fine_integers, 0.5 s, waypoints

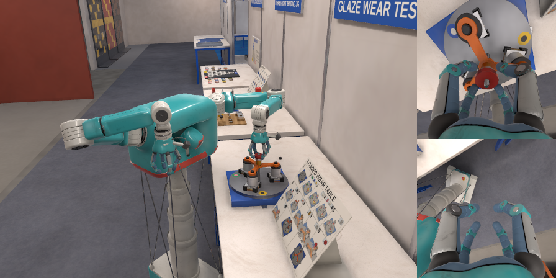R 343 -330 333, 0 0 -100, -40 -92 0, 38, tips 0 -26 123, 26 0 123, 0 26 123, -25 0 123. L 361 219 190, -1 2 -100, 91 -42 -2, 48, tips 0 31 123, 31 0 123, 0 -31 123, -30 0 123. Base. Camera 1217 -1003 897, -64 66 -38, 73 69 -4
34283,-33007,33291,30755,-6384,-55,3779,0,-2569,12303,2555,0,12291,0,2550,12303,-2544,0,12298,36099,21915,18990,-26329,-16770,52,4796,0,3083,12260,3052,0,12326,0,-3053,12289,-3023,0,12273,0,0,0

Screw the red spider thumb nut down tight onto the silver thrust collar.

34333,-32982,33336,30728,-6380,-34,3666,0,-2507,12340,2569,0,12289,0,2513,12318,-2509,0,12313,36049,21875,19005,-12274,-28740,-218,4809,0,2948,12256,3045,0,12319,0,-3006,12283,-2976,0,12266,-17,-1,2
